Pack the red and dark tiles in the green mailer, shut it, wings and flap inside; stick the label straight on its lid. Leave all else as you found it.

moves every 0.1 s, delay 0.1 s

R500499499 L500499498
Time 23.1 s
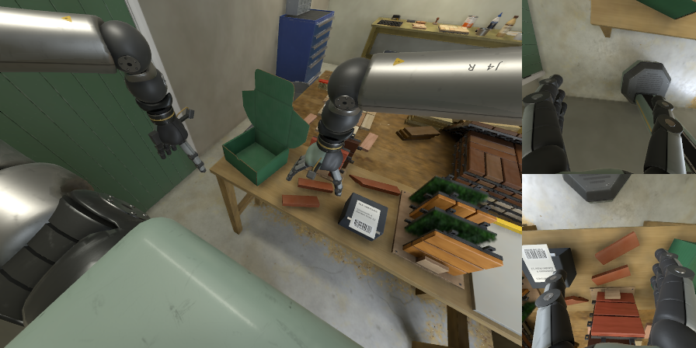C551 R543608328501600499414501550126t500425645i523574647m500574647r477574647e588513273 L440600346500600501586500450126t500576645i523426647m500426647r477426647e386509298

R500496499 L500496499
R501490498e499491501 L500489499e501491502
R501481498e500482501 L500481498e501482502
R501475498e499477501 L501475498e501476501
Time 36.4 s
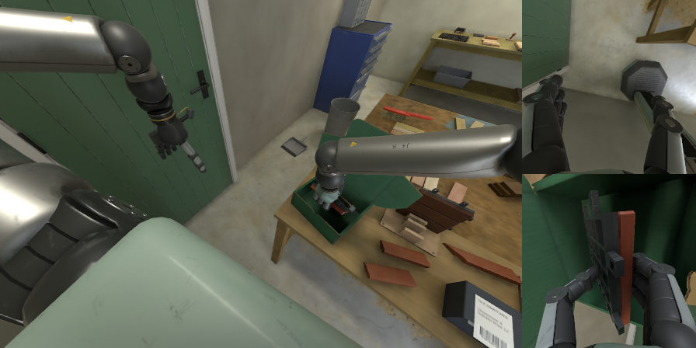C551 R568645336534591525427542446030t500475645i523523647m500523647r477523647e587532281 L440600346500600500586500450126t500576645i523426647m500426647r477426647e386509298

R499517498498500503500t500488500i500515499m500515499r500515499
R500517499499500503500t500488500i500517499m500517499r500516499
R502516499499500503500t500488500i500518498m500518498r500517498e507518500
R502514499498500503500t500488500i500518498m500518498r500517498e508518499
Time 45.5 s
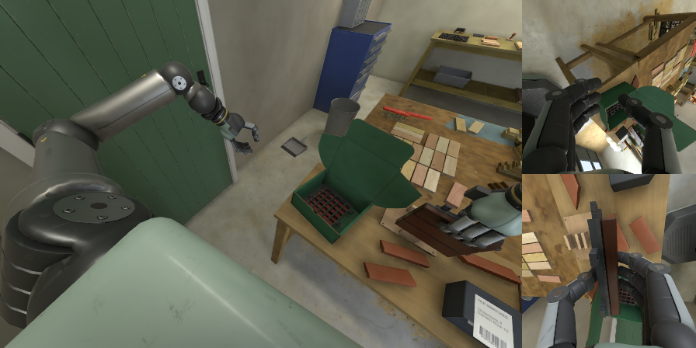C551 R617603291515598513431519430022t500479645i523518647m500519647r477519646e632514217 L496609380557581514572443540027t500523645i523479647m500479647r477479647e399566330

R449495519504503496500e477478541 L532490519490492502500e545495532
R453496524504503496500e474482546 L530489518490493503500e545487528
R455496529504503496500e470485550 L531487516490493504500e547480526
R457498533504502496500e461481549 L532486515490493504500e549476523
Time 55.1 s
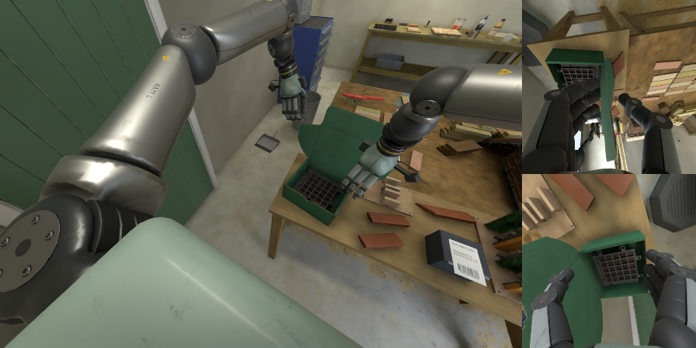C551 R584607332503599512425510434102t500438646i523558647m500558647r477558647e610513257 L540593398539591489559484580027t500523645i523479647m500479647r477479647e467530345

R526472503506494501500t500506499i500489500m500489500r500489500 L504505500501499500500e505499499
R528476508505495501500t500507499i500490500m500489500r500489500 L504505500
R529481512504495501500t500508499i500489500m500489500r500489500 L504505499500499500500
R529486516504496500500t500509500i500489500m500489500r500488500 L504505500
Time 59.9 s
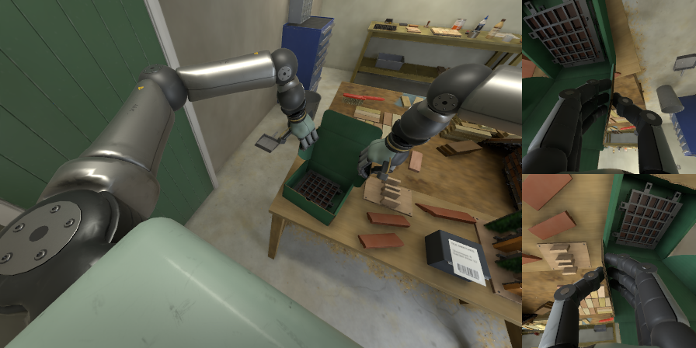C551 R588609340507596526409496542000t500488644i523502645m500504646r477506646e615524258 L545610377539589522444504583000t500510645i523495645m500494646r477493646e445547349

R486507493511515500500i500496498m500494498r500493497 L500507484503486490500
R486508491513513498500 L498509483505488488500
R486510490514511497500 L497511483506491486500e474517495
R486513489516508496500 L495513483507494485500e470519492
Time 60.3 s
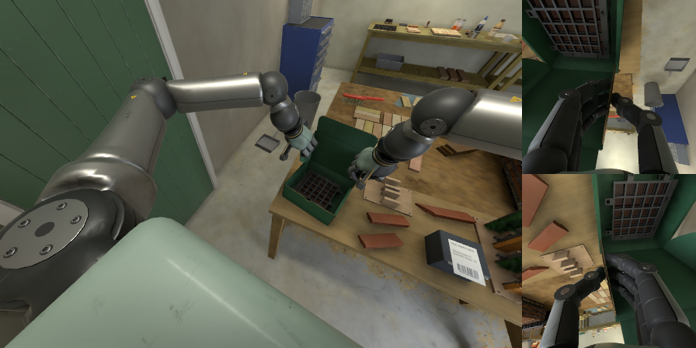C551 R583612338516591540420488559000t500488644i523502645m500504646r477506647e617526257 L544613371548580536430510570000t500510644i523495646m500494646r477493646e437552348

R486515487517505495500 L494515484509497485500e466523490
R488517486517501494500 L493518484510500485500i500507497
R489519486517498492500 L492519485511503485500
R491519487516497491500t500511495i500494497 L492519487511506486500e458535475
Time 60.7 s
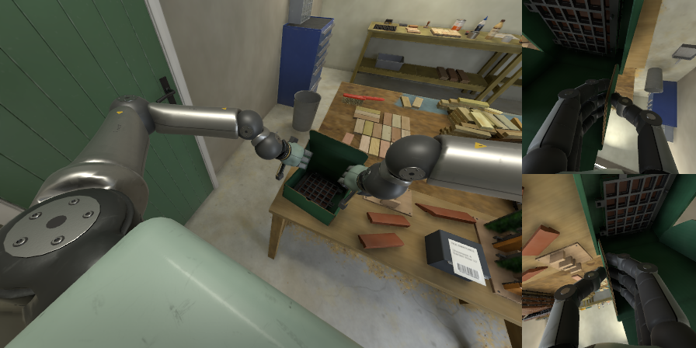C551 R577618334524577559422480559000t500489644i523503645m500504646r477506647e618531258 L541619365562563547430517569000t500510644i523494646m500494646r477493646e423561344

R493519487515495491500 L491520489512507487500
R495514490511495493500 L492515493511506491500i500509495r500505498
R498507495506497496500 L496507497507503496500
R500501498 L500502498
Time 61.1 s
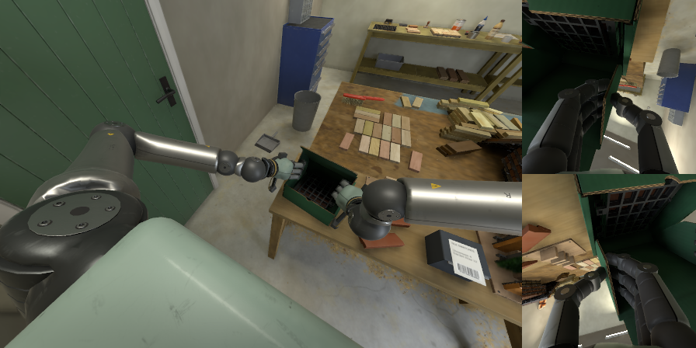C551 R574625329528561574416478549000t500489644i523503645m500504646r477506647e616539263 L538626362574545550438517576000t500510644i523494646m500494646r477493647e408573334

L501500498501501499500
hold
hold
R501499499t500506498i500497499m500497499r500496499 L501500498
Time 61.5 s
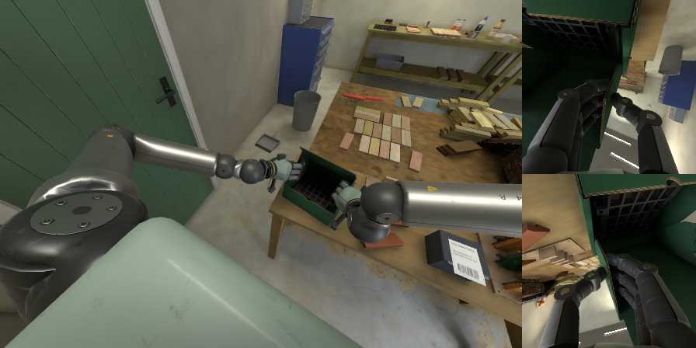C551 R574625329528561575415479549000t500489644i523503645m500504647r477506647e616539263 L537626362574544550438517577000t500510644i523495645m500494646r477493647e408574333

Rt500501500i500499500m500499500r500501500
R502499498t500499500i500501500m500501500
hold
R500498497t500499500i500501500m500501500r500500499
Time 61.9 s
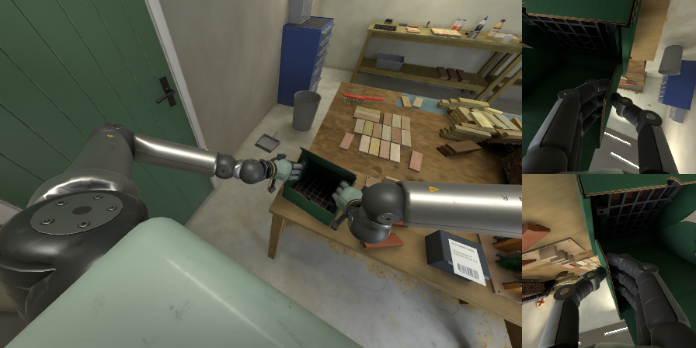C551 R574625329528561575415478549001t500487644i523504645m500506647r477508647e616539263 L538626362574544550438517577000t500510644i523495645m500494646r477493647e408574333

R498495494500500501500t500499500i500501500m500501500r500501500e499494500
R491486486497497503500t500495500i500506500m500505500r500505500
R486478478494493505500t500490500i500512500m500512499r500511499
R490475471493490506500t500490500i500513501m500513499r500511499
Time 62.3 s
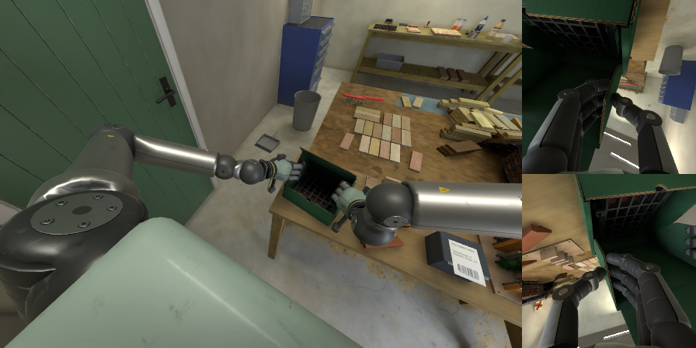C551 R571620324522565573414477546010t500483644i523509645m500511647r477513647e618534259 L538626362575544550438517577000t500509644i523495645m500494646r477493647e408574333

R498477468492488505500t500493500i500510501
R515485468491486500500t500497500i500506501m500505500r500503500
R530493470491484496500t500500501
R532495478491484495500t500501500
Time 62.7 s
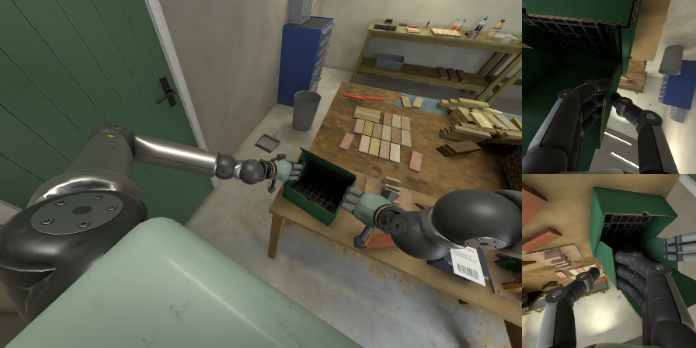C551 R574614312509573568408480533025t500477645i523519646m500520646r477520646e630531242 L538626362575544550438517577000t500509644i523495645m500494646r477493647e408574333

R527491488492484494500e514500451
R519487502492484493500t500501500
R513485512491484493500
R511484516491485494500
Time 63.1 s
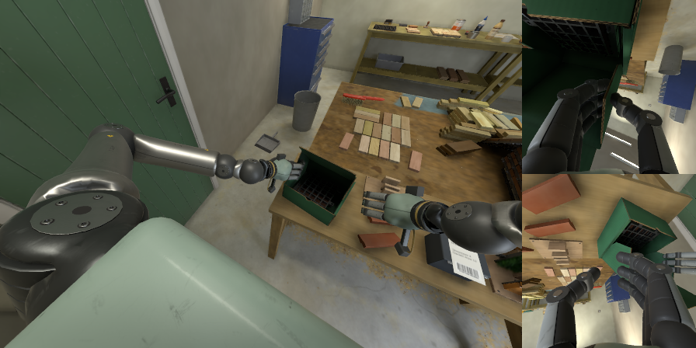C551 R585609311500582557401493509024t500478645i523519646m500520646r477520646e637530220 L537626362574544550438517577000t500509644i523494645m500494646r477493647e408574334

R511483517491485494500
R511483517491484493500 Lt500489495i500510495m500504498
R510483516492484493500
R509483516492485493500
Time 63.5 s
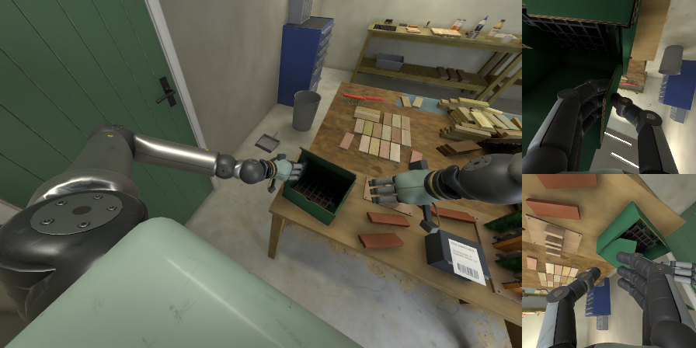C551 R589603318496589545401503485024t500478645i523519646m500520646r477520646e634524225 L537626362574544550438517577000t500509644i523494645m500493646r477493647e408574334

R507483517492485493500e485481524
R495484521491485493500e478478534
R480486524491485494500e471479543
R467488527492485493500e463481550
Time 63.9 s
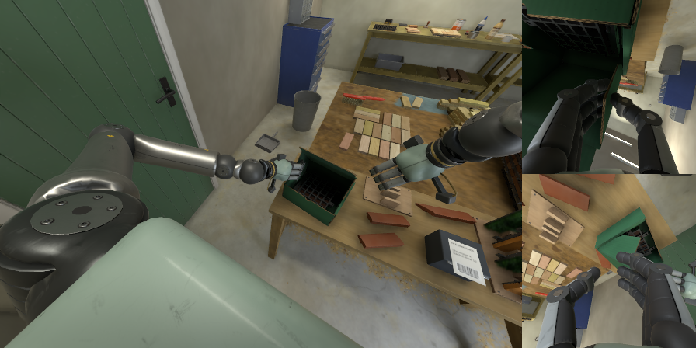C551 R587596327495595532408508463024t500478645i523519646m500520646r477520646e625515239 L537626362574544550438517577000t500509644i523494645m500493646r477493647e407574334

R459489529492484493500e456482552
R457489528492484493500
R457489528492485493500
R456489529492485494500
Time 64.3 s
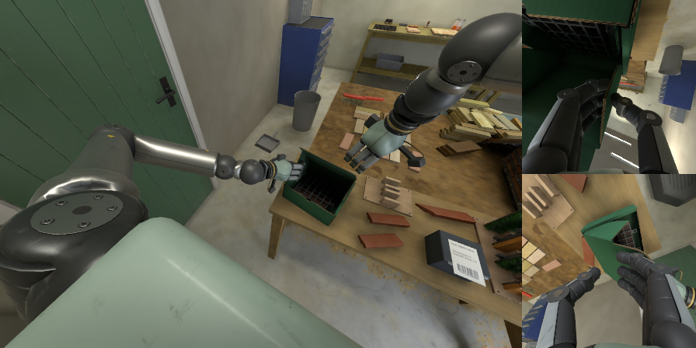C551 R572593338499598520419511443024t500478645i523519646m500520646r477520646e610510255 L538626362574544550438517577000t500509644i523494645m500493646r477493647e408574333

R458490527492485494500
R458496521493486494500e432496531
R459504513494488495500e437497522
R470515499497493497500e467503512
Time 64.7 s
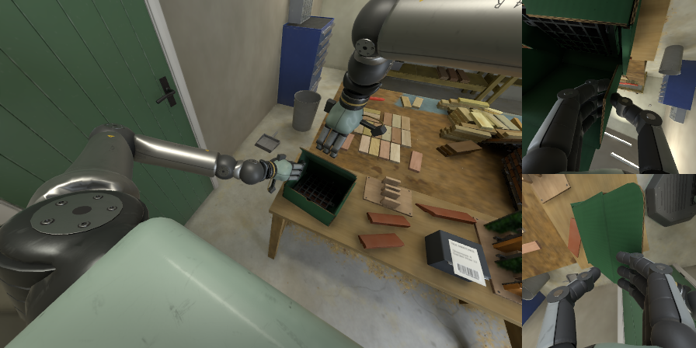C551 R552591349505600507435509425024t500478645i523519646m500520646r477520646e576506273 L538626362575544550438517577000t500509644i523494645m500493646r477493647e408574333

R481524489e495509507
R491530486e507512506
R495530490e506514507
R497521494m500501501
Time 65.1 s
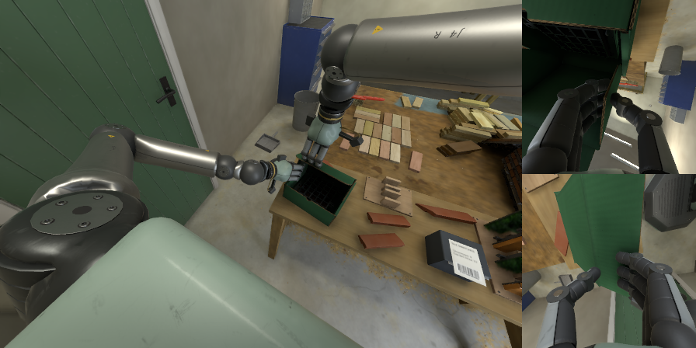C551 R545602345505600507437509423024t500478645i523519646m500519646r477519646e576510276 L538627362574545550438517577000t500510644i523494645m500493646r477493646e408574333

R499506498i500502501r500501501
R502489501r500502501
R504479502
R503483501i500502501m500502501
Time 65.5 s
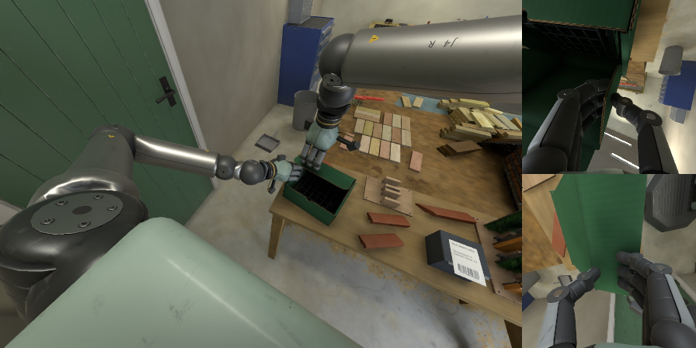C551 R546601346505600507437509423024t500478645i523519646m500519646r477519647e576510276 L538627362574544550438517577000t500509644i523494645m500493646r477493646e408574333

Ri500502501
Rm500501500
Ri500502500
Rm500500499r500499500
hold
R502499498
hold
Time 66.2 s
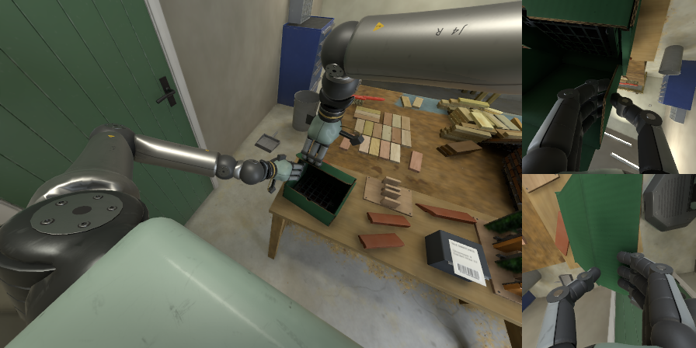C551 R546598346505600507437509423024t500478645i523520647m500520646r477520647e575508275 L538626362574544550438517577000t500509644i523494645m500493646r477493647e408574333

R502499497i500501500 Li500511494
Rm500500501
R501499498
hold
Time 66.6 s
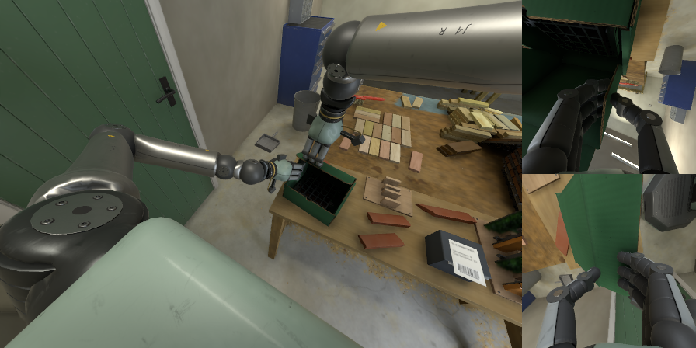C551 R547598346505600507437509423025t500478645i523521646m500520647r477520647e576508275 L538626362574544550438517577000t500510644i523495645m500493646r477493647e408574333

Ri500500501 Lt500495498i500506497m500502499r500503498
L500499499t500499500i500500501m500501500r500501500
Lt500501500i500499500m500499500r500499500
L499499500m500499500
L499498499t500501500i500499500m500499500r500499500
L498497497t500501500i500498500m500498500r500499500
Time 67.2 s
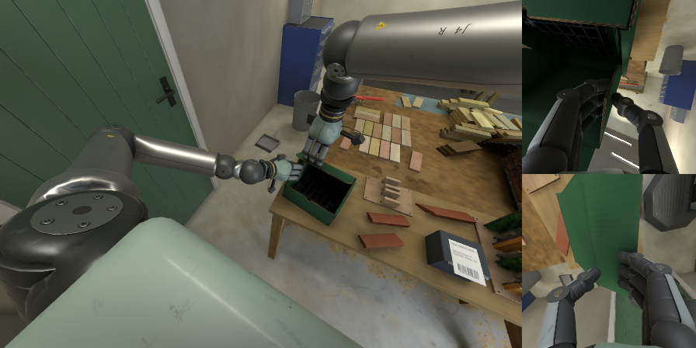C551 R547598346505600507437509423025t500478645i523520647m500520647r477520647e576508275 L537626362575544550438517577002t500511645i523494645m500492647r477491647e408574333

Ri500500499 L493493491500503499500t500505500i500495500m500495500r500495500
L484487482500509498500t500510500i500490501m500490500r500491500
L475484478500512497500t500513500i500487501m500488500r500488500
L469482480499513497500t500513500i500486501m500487500r500487500
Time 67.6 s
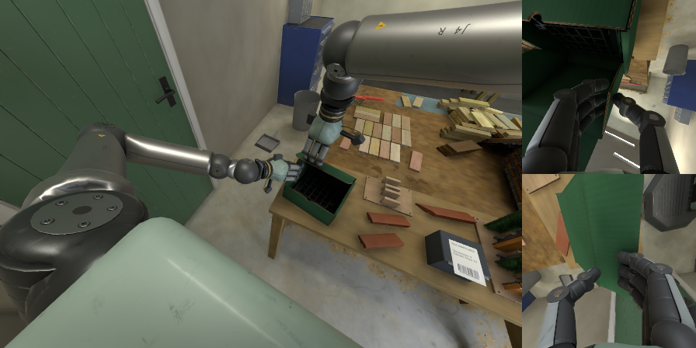C551 R546598346505600507437509423024t500478645i523520646m500520647r477520647e575508275 L534624358578543545443518581010t500516645i523489646m500488647r477487647e402571330

L466486493496510500500t500512500i500487500m500487500r500488500
L463492514492504504500t500512500i500487500m500487500r500488500
Rm500501500 L463497531489500508500t500512500i500487500m500488500r500488500
L468498537488499509500t500511500i500489500m500489500r500489500
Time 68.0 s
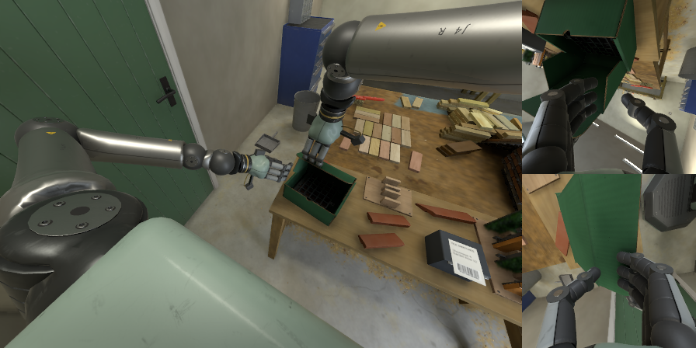C551 R547597346505600507437509423024t500478645i523520646m500520647r477520647e576508275 L519618356583546532454522586039t500530645i523473646m500473647r477473647e388560320

L486499539487498510500t500507500m500493500
L512500540486498511500
Rm500501500 L531501540486498511500e553506548
L538501541485497512500
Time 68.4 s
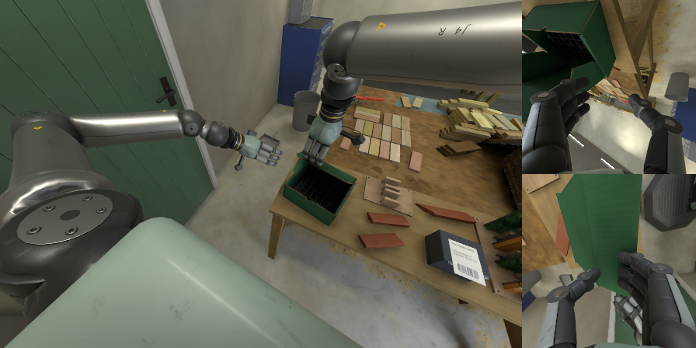C551 R547598346506600507437509423024t500478645i523520646m500520647r477519647e576508275 L516619375574564521448533579059t500539645i523463646m500463647r477462647e399559330

L538501540486497512500
L537501538486498512500
L539502528487498511500
L546504513488497510500
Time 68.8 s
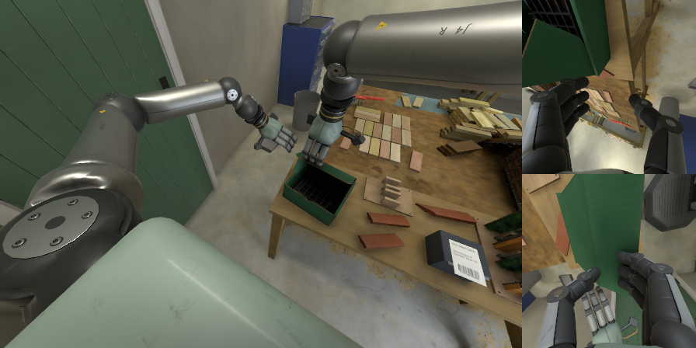C551 R547598346505600507437509423024t500478645i523520646m500520647r477519647e576508274 L529620390562578509441539570060t500540645i523463646m500462647r477462647e421558342

R498503496 L549507498490497509500
R495510493500501500500r500501500 L550508488492498508500
R492516489m500501500 L542511483493499506500e558497500
R490518487500501500500i500500501 L528515481495499504500
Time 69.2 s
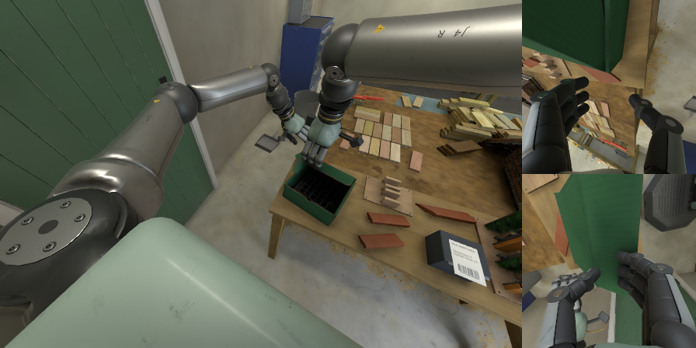C551 R545599345506600507436509423024t500478645i523520646m500520646r477519647e576508275 L549623392551586497433542562060t500540645i523463646m500462647r477462647e452556349

R492515489r500501500 L512517484498499503500
R495508494 L500518486
R498494497 L495513491500500500500
R499477498i500502500 L497506495
